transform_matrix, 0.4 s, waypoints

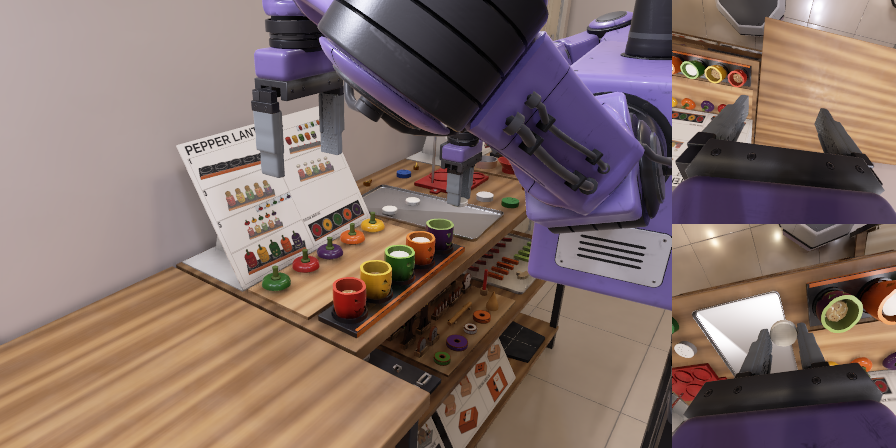R 369 -307 904, 0 -2 -100, 14 99 -2, 37. L 383 259 1153, 0 0 -100, 13 99 0, 94. Base. Camera 31 760 1341, 48 -77 -42, -86 -52 -2
right matrix: -0.990 0.139 0.001 0.369 0.139 0.990 -0.017 -0.307 -0.003 -0.017 -1.000 0.904; gripper: 0.037
left matrix: -0.991 0.131 -0.001 0.383 0.131 0.991 -0.001 0.259 0.000 -0.001 -1.000 1.153; gripper: 0.094
base: 0.000 0.000 0.000

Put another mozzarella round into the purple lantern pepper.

right matrix: -0.991 0.135 0.004 0.378 0.135 0.991 0.000 -0.224 -0.004 0.001 -1.000 0.903; gripper: 0.034
left matrix: -0.991 0.131 -0.001 0.383 0.131 0.991 -0.003 0.259 0.001 -0.003 -1.000 1.153
